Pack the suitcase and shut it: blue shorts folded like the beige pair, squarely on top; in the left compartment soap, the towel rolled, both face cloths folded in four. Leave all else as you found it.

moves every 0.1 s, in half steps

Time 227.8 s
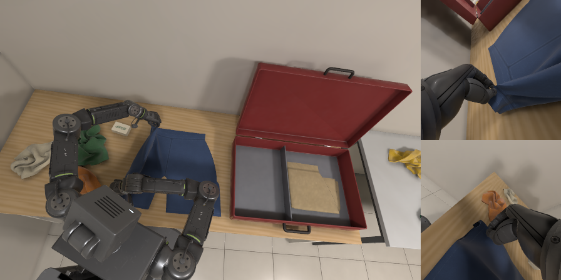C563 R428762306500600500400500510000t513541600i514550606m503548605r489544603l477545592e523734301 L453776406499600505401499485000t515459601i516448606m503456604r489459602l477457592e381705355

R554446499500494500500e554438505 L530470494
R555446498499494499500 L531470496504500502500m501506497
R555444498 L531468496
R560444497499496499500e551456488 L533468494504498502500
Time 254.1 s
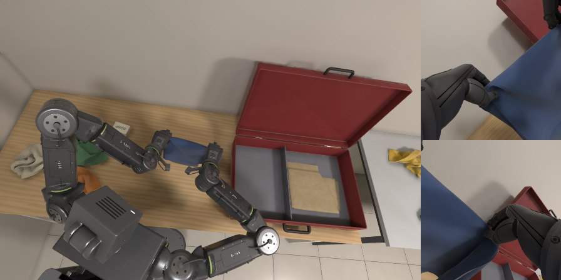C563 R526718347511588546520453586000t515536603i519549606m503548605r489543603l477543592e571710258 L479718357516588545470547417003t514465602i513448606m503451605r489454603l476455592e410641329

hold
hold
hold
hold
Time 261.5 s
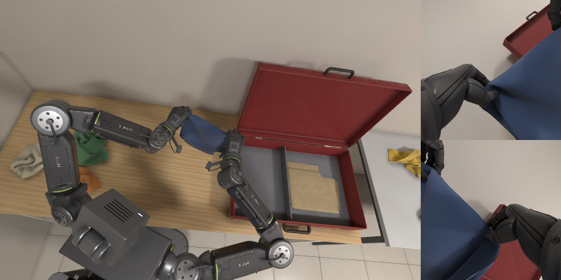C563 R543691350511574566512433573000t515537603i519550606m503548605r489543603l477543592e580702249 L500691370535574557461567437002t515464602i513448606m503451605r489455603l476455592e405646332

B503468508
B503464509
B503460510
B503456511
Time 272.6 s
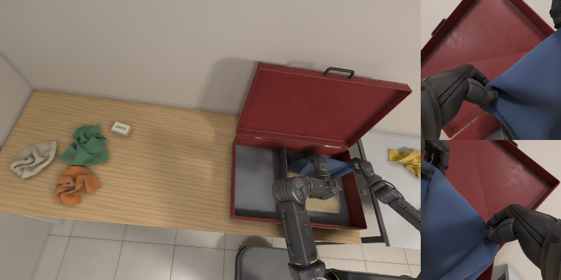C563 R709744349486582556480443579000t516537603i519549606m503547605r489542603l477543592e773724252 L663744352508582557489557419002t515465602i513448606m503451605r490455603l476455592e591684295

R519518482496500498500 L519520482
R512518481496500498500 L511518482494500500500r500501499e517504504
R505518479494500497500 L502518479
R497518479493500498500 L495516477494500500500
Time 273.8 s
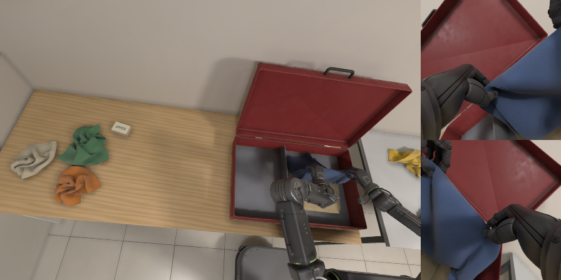C563 R708753339488587547479451585000t516537603i519549606m503547605r489542603l477543592e775725248 L661753342506587548488549414002t515465602i513448606m503451605r489455603l476455592e590687295

R485514475493500498500 L485514475492500500500e493498498
R485514475493498498500 L485512475493500501500
R485512475493498498500 L485512475493500501500
R487514474493500498500 L485514475493498501500
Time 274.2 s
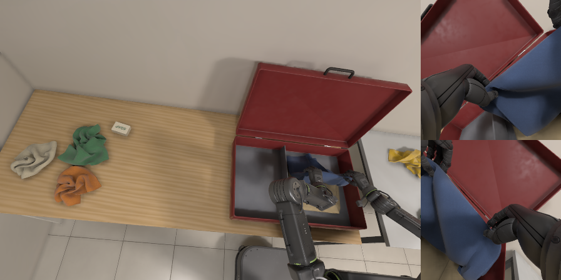C563 R706755335489589544478455586000t516537603i519549606m503547605r489542603l477543592e775726248 L659755338506589545488545412002t515465602i513448606m503451605r489455603l476455592e589687295

R487514474493500498500 L485514475492498500500
R485514475492500497500e500496506 L485514475492498500500
R485512475493500498500 L485512475493500501500
R489508483 L489508483
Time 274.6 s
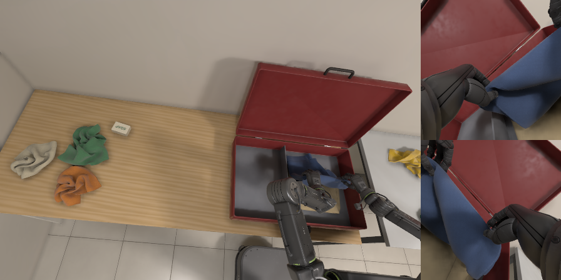C563 R704758331490591540478459588000t516537603i519549606m503547605r489542603l477543592e775726248 L657758334505591541488541410002t515465602i513448605m503452605r489455603l476455592e587687295

R492504488497500500500
L497500494
hold
hold
R499504490497502500500 L498504489497500500500
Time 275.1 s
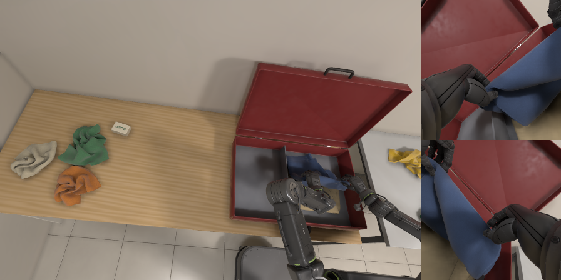C563 R703759330490591539478459589000t516537603i519549606m503547605r489542603l477543592e775726248 L656758334505591540488541410002t515465602i513448605m503452605r490455603l476455592e587688295

R499510482496502498500 L498510480494500500500
R498514474493504498500 L498516474492500500500
R497516470492504497500 L498518472492500500500e504504502
R497518470490506498500 L497518470490500501500
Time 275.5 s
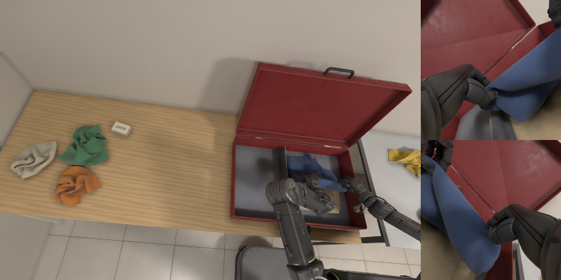C563 R703761327491593537479462590000t516537603i519549606m503547605r489542603l477543592e775726247 L656761330505593537488538408002t515465602i513448605m503452605r489455603l476455592e587689295

R497518470490506498500 L497518470491500502500
R497518470490506498500 L497518470491500502500
R497518470492504497500 L498518472490500501500
R497518470492504497500 L500518470490500501500
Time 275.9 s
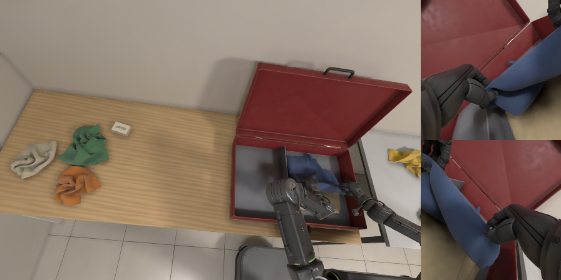C563 R703764323493594532481467593000t516537603i519549606m503547605r489542603l477543592e775727247 L656764326504594533487533406002t515465602i513448605m503452605r490455603l476455592e587690295

R497518470492506497500 L498518472490500501500
R497518470490506498500 L497518470493500501500
R497518470490506498500 L497518470493498501500
R497518470490504498500 L497518470492498500500e506504503
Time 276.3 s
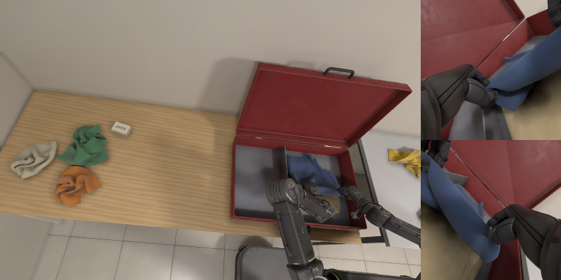C563 R703767318495596527484472595000t516537603i519549606m503547605r489542603l477543592e775729246 L656767321504596528487528405002t515465602i513448605m503452605r490455603l476455592e588691296

R497518470492504497500 L500518470490500501500e506504503
R498520472490506498500 L498518472490500501500e510506502
R498522472490506498500 L498520472489498502500
R497522473489506500500 L498522472489498502500t502474486
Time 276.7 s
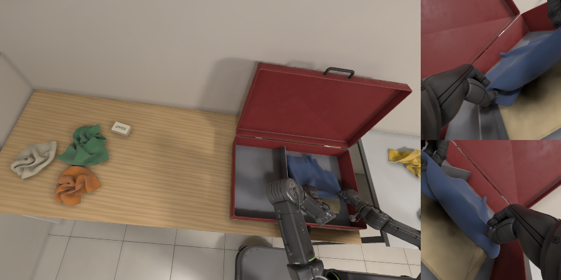C563 R703771313497597523487477596000t516537603i519549606m503547605r489542603l477543592e775730245 L656771317503597523487523403002t515465603i513448605m503452605r489455603l476455592e589692296

R497522473490506498500 L498522472489498500500
R497522473489506500500 L498524472489498500500
R500522473487506498500 L497524473489496500500m501508496
R500522473487506498500 L498522474489496502500i503520492
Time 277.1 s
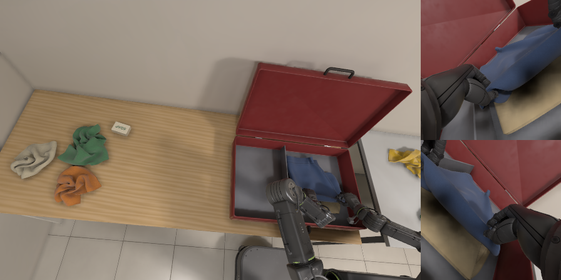C563 R703774309498599517490483598000t516537603i519549606m503547605r489542603l477543592e774731245 L656775312502599517489517402002t515465603i513448605m503452605r489455603l476455592e589695296

R500522473489506497500 L500522473489498502500
R498522474490506498500 L498522474489498502500
R497522476490506498500 L498522474490498501500
R497522479492506500500 L498520477492498500500
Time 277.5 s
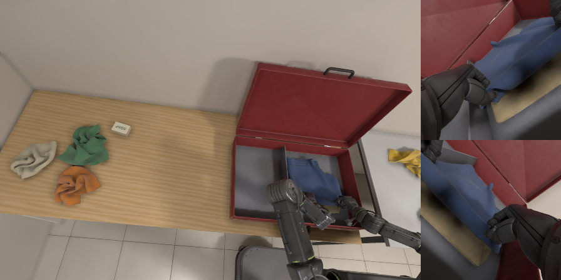C563 R703778305499599511493489599000t516537603i519549606m503547605r489542603l477543592e774733244 L656778308501599511490511401002t515465603i513449605m503452605r489455603l476455592e590698297

R498520480493506498500 L498520480493498501500e506508503
R498520483494504500500 L498520483
R498518483494504500500 L498520486496500501500
R498520486494504500500 L498520486494500500500
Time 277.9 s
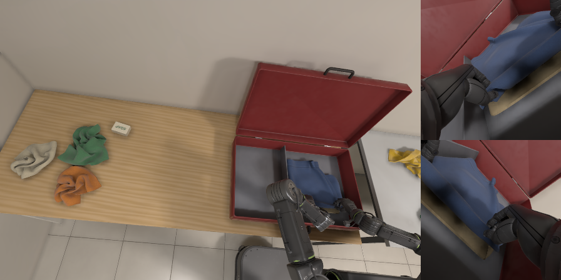C563 R703782302500600507496493600000t516536603i519549606m503548605r489543603l477543592e773734244 L656782305501600507490507401002t515465603i513449605m503452605r489455603l476455592e591700297

R498518486 L498518486
hold
R499506493499502499500
hold
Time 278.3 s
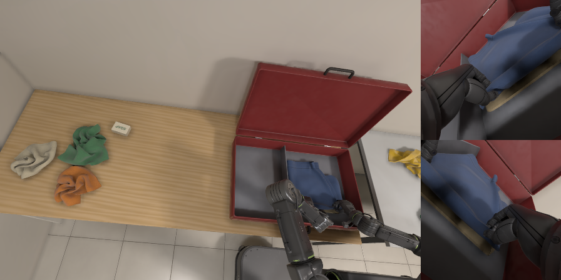C563 R702784301500600506497494600000t516536603i519549606m503548605r489543603l477543592e772735244 L656784304501600505490505401003t515465603i513449605m503452605r489455603l476455592e591701297

hold
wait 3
R499500496i497481492 L499500496t502474486i503519493
R500500494t500516492i498489495m500498498r500505500l499506501 Lt500484492i504513495m500502498r500496500l499495500
R499498493t498494500i498505499m500509500r500512501l499514501 L499498493t498505500i504498499m500493500r500487500l499486501
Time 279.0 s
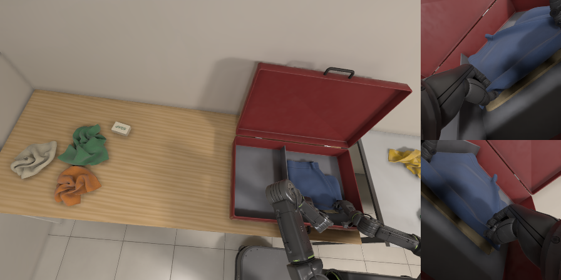C563 R702784301500600505498495600000t516536603i519550606m503549605r489545603l476546593e772735244 L656784304501600505490505401004t515466603i515449605m503451605r489453603l476453592e592701297

R500498492t497478502i499515500m500517501r499521500l500521500 L499496493t498520501i503488500m500488500r500485500l500480500
R500496492t497475502i498516500m500516501r501517500 L500496492t497522501i502485500m501484501r500484499l501482499
Rt498478501i499514500m500512501r501510499l501509499 L500496494t497521500i502485500m500487500
R500494494t499491500i499505500m500504500r501506499l501506499 L500496494t499509500i501494500m500493500
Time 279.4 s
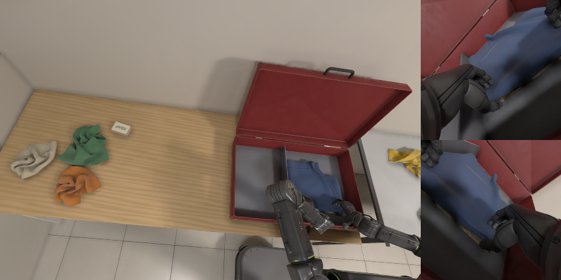C563 R703784299500600505498495600041t512513605i517566606m503566606r490563603l476565592e773735243 L656784303501600505490505401041t512488604i518433605m503435605r489436602l476433592e592702297

Rt500498500r500503499 L500496494t500502500i500499500m500498500r500497500
R499494493 L499496493t500498500
L500496492
R499492493e500502500 L499492493i500501500e510486502
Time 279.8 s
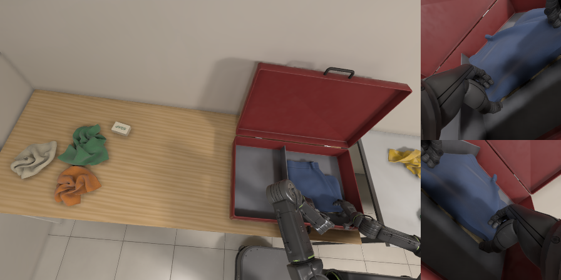C563 R703783299500600505498495600041t512512605i517566606m503566606r489566602l477568592e773735243 L656783302501600505490505401041t512488604i518434605m503434605r489434602l476432591e592701297

R500488494e504492504 L500488494e513476502
R500480494 L499480496e513462502
R499472496 L500472497e511458500
R499464499 L499464499e517446498
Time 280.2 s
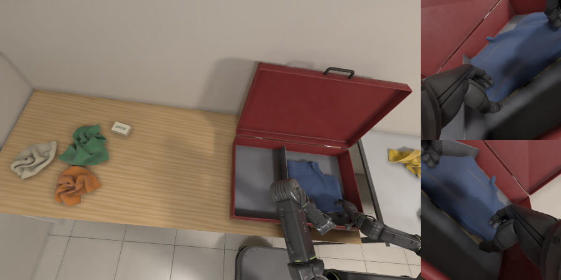C563 R703780298500600505498495600041t512512605i517566606m503566606r489566602l477568592e774734243 L656780301501600505490505401040t512487604i518434605m503434605r489434602l476432591e594697297

R499460499 L499458499e513438496
R500456500 L499456499e513442493
R499454501e505472517 L499454501
R498454504e508458523 L494452503
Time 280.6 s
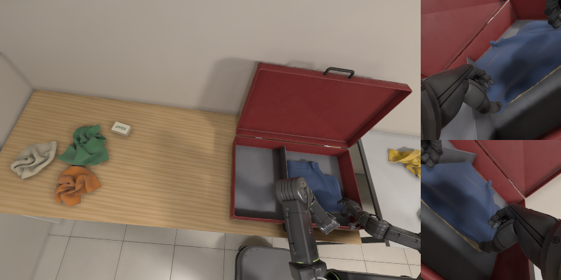C563 R703773299500600505498495600041t512512605i517566606m503566606r489566602l477568592e774731245 L656773302501600505490505401040t512487604i518434605m503434605r489434602l476432591e595687297

R498452510t500504500i500496500m500496500r500497500l500497500e507450529 L488448505
R498450521501492501500t500507500i500494500m500494500r500492500l500492500e506452521 L477442510500504500500
R500448533501486501500i500494500r500493500l500495500e508456514 L468436516503510500500
R501446545503480500500t500506500i500493500m500494500l500495500 L458430522503514500500
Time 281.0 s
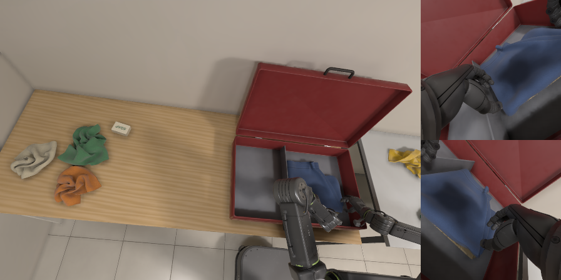C563 R703765302500600506493494600029t512518605i517560606m503560606r489559602l477562592e776723248 L653764304501600506487506401040t512487604i518434605m503434605r489434602l476432591e590680294

R501446551503478500500t500502499i500498499m500499499r500496500l500496500 L451426526503516500500
R501444557504476502500t501510498i500494499m500497499l500496500 L445424529503516500500
R501444557504476502500t500503500i500498500m500497500r500499500l500498500 L444422530504516499500e392476439
R502444558504476502500t501508498i500495499m500497499r500499500l500499500 L444422530504514499500e388500437
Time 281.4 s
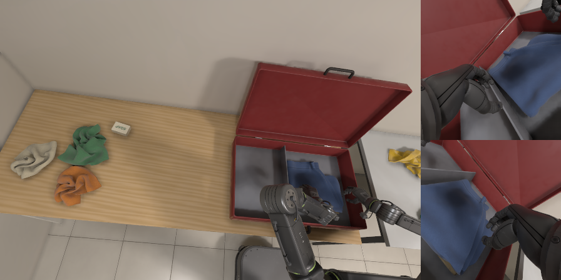C563 R703757312498600507480493598019t513525604i517555605m503557605r489557602l477558592e776718250 L644752309502600508478508403040t512487604i518434605m503434605r489434602l476432591e575672286

R502446555504478502500t501517494i500490497m500495498 L447426528503514497500e395510436
R501460540t500498500i500501500m500499500 L461446520501510499500e430508453
R501476521503492500500
hold
